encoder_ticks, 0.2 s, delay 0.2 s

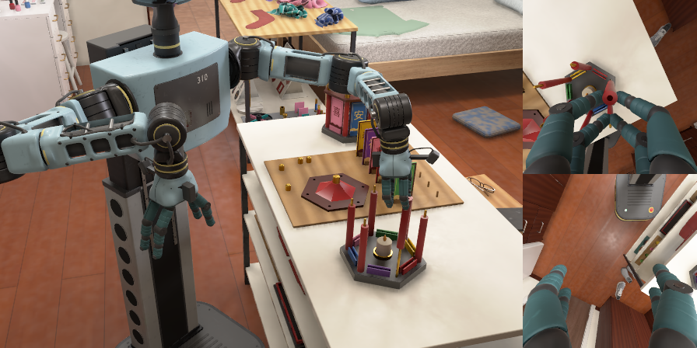R joints 120 72 -104 123 105 -97 -40, 386 -277 314, 0 0 -100, 0 100 0, 112, tips 19 -66 131, 19 66 131, -19 66 131, -19 -66 131. L joints 84 32 -78 76 -105 94 -23, 589 188 240, 14 7 -99, 42 -91 0, 11, tips 18 13 130, 19 -13 130, -19 -5 131, -19 5 130. Torso joints 734. Base. Camera 1118 -829 979, -58 63 -51, 74 68 -1
3410,2871,861,3443,3243,944,1593,112,19,-66,131,19,66,131,-19,66,131,-19,-66,131,3008,2417,1157,2918,852,3115,1787,11,18,13,130,19,-13,130,-19,-5,131,-19,5,130,734,0,0,2048

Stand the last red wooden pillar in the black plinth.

3409,2870,861,3442,3243,944,1594,112,19,-66,131,19,66,131,-19,66,131,-19,-66,131,2924,2413,1120,2902,803,3013,1792,0,18,0,124,19,8,119,-19,17,117,-19,-16,117,734,0,0,2048
